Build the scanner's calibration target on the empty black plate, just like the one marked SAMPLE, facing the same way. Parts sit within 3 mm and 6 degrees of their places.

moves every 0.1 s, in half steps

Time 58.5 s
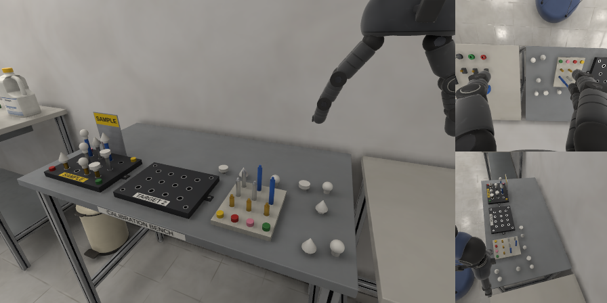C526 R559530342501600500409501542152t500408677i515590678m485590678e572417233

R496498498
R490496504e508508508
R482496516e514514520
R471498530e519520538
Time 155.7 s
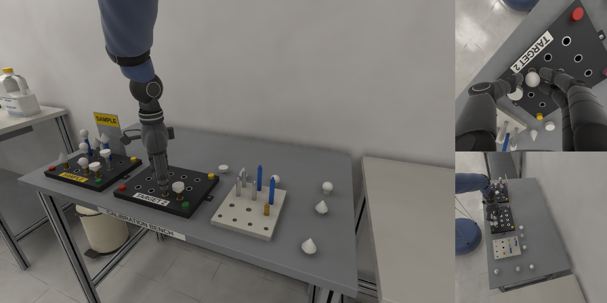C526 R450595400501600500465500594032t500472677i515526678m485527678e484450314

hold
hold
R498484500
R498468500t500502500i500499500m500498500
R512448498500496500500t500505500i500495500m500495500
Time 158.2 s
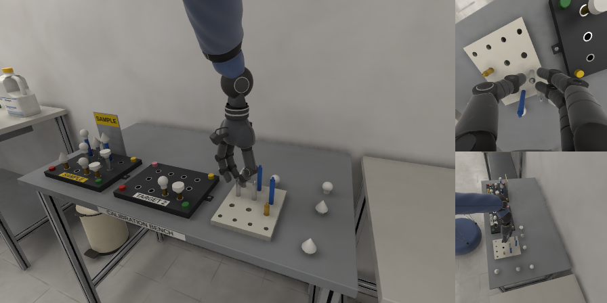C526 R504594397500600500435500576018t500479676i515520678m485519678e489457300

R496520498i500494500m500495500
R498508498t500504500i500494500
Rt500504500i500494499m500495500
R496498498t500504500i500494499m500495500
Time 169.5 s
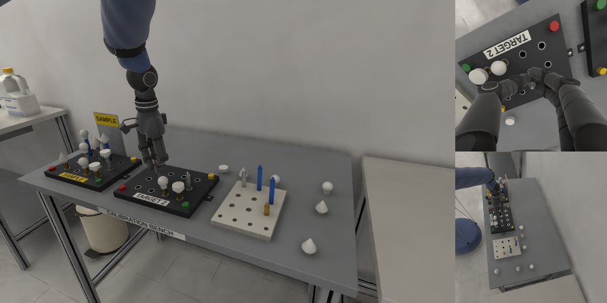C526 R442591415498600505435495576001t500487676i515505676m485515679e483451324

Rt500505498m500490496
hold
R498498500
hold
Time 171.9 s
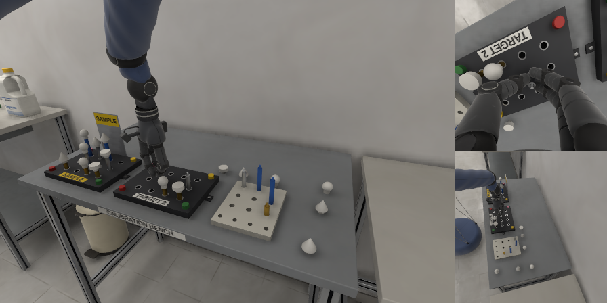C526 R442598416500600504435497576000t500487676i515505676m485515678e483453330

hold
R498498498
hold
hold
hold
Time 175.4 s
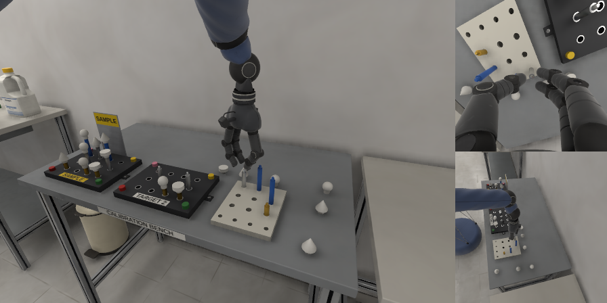C526 R509587409499600500435499576018t500479676i515519678m485519678e489457308

R498504500
hold
hold
R498500498
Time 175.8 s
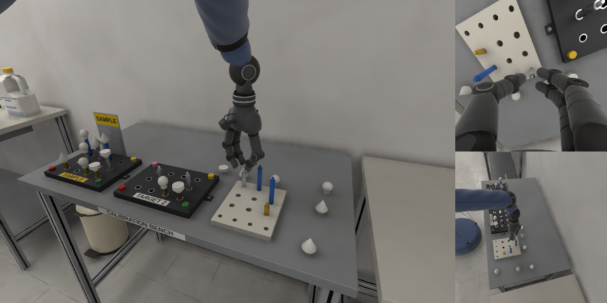C526 R509588409500600500435500576018t500479676i515519678m485519678e489457309

R496514500
R494530500
R494534500
R496532500500500500500t500503500i500496500m500495500
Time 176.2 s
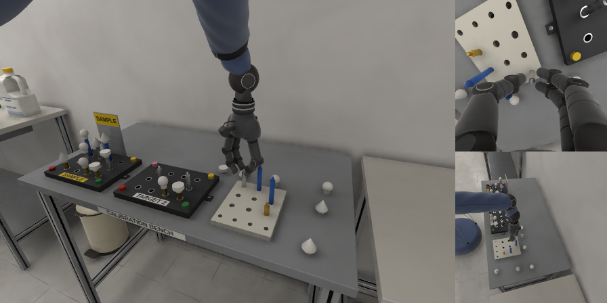C526 R509594409500600500435500576018t500479676i515519678m485519678e490460310

R496520500t500504500i500495500
R498508500t500504500i500495500m500494500
R496502498t500504500i500495500m500494500
Rt500504500i500495500m500494500
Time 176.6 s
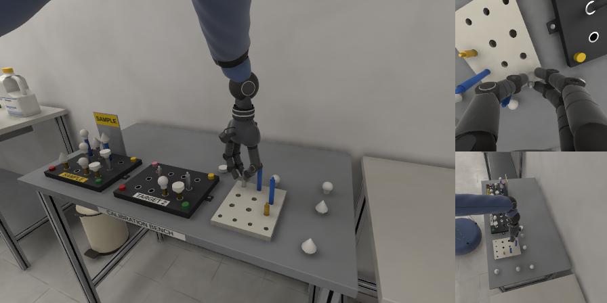C526 R509597409500600500435500576008t500483676i515514678m485514679e491461311

Rt500499500i500495500m500500499
R498496500i500495500m500500499
Rt500502500i500499500m500496499
Rt500506499i500499499m500493499
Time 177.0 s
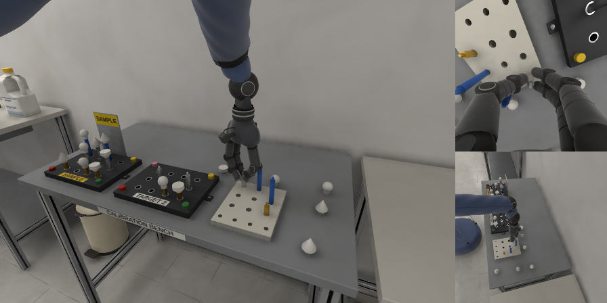C526 R509597409500600500435500576007t500482677i515509678m485514678e491461311

Rt500509497i500497498m500492498
Rt500509497i500496498m500491497
R498494498m500490496
R498480498
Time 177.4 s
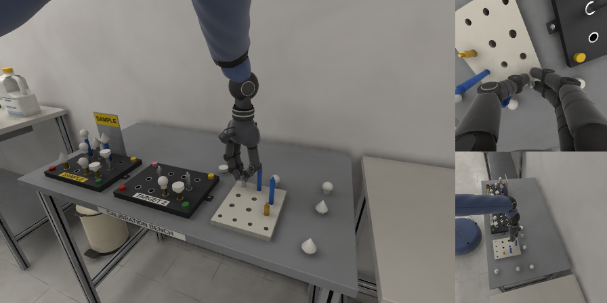C526 R509597409500600500435500576001t500486677i515506676m485513679e491461311

R494462500
R474446506500492500500
R452440513500480502500
R426450521500474502500
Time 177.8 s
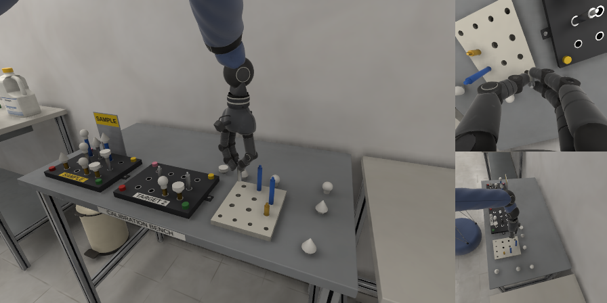C526 R504587411500600501429499571001t500486677i515505676m485513679e488456310

R408468526500470502500
R399482530502468502500
R397488530502468502500
R398492526502468504500
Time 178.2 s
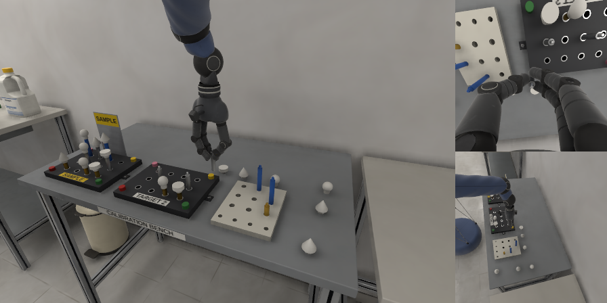C526 R483583417499600501415498552001t500486677i515505676m485513679e483449316

R397496528502468504500
R397500528502470504500
R397506528502470504500e503516538
R408514526504470504500e519538534
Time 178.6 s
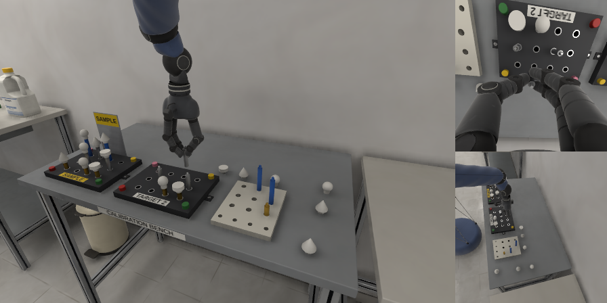C526 R461583424497600501405497531001t500486677i515505676m485513679e480447325

R424522521504474504500e513530536
R450524513502482502500e505518530
R472524506502490502500e506518520
R488518500e508516508
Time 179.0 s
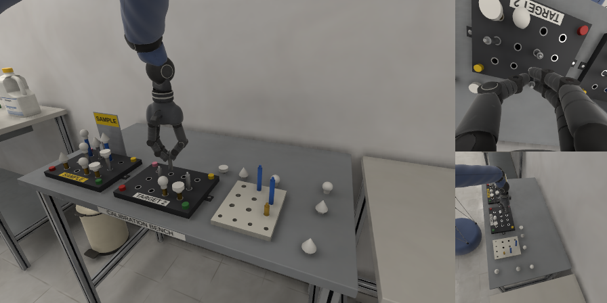C526 R449589427495600502402495517001t500486677i515505676m485513679e481451332

R496510498e510514502
hold
hold
hold
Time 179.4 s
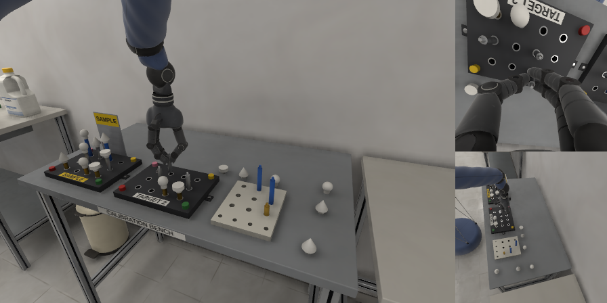C526 R449591427495600502402494516001t500486677i515505676m485513679e482452332

hold
R498498500
R496502502498500496500e504510512
R494504504e504514518
R492506504498500496500e508520516
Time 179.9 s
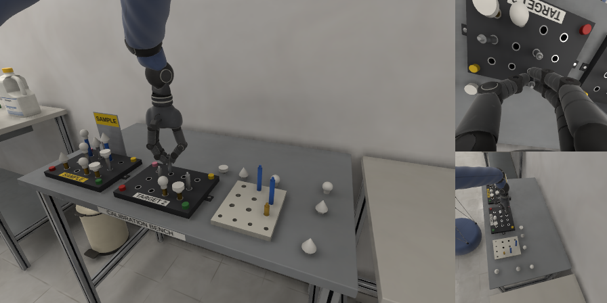C526 R449592428496600502401496516001t500486677i515505676m485513679e482453334

R496506500e514526508
R498506498e514522502
R498504498
R496506498
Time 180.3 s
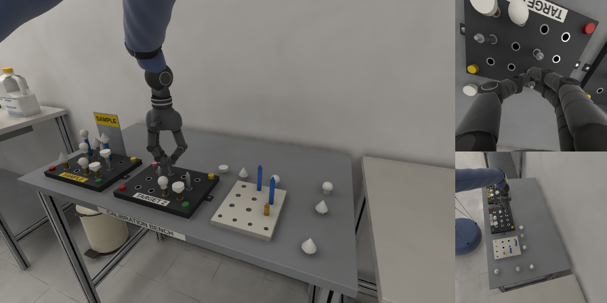C526 R449594428497600501401497516001t500486677i515505676m485513679e484456335

R496506500
R498506500
R498506498
R498506498
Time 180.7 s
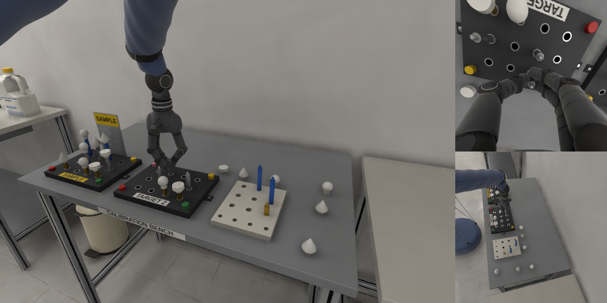C526 R448596428497600501401497516001t500486677i515505676m485513679e484457336

R498504500
R498502500
hold
hold
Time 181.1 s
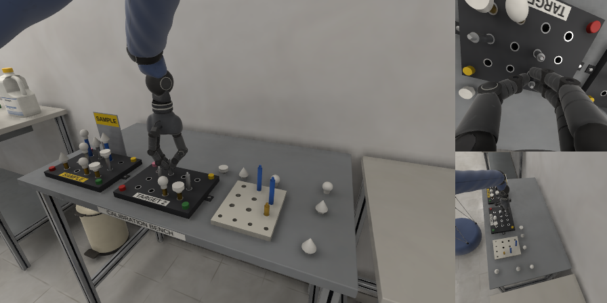C526 R449597428497600501401497516001t500486677i515505676m485513679e485458337

Rt500506498m500491497
Rt500502499m500496499
Rt500499500i500501500m500501500
Rt500498500i500502500m500502500
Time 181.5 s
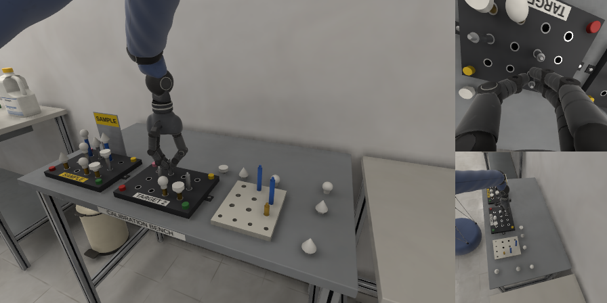C526 R449597428497600501401497516003t500485677i515506676m485515680e485458337

Rt500497500i500504500m500503499
Rt500496499i500505500m500504499
Rt500494500i500510501m500506499
Rt500497500i500509502m500504500
